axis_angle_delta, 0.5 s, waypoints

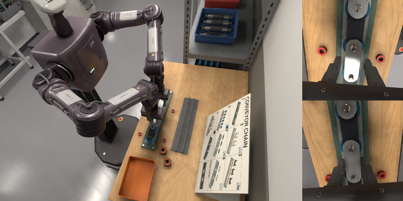R 450 -97 63, 0 0 -100, 100 0 0, 29. L 449 29 64, 0 0 -100, -100 -1 0, 44. Base. Camera 692 -545 944, -28 53 -80, 94 31 -12

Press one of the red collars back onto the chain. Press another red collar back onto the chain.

right position: 0.1 0.0 1.5; rotation: -0.80 -0.58 -0.15 0.2; gripper: 4.2
left position: 0.0 0.0 1.2; rotation: 0.52 -0.62 -0.59 0.1; gripper: 4.2
base: 0.0 0.0 0.0
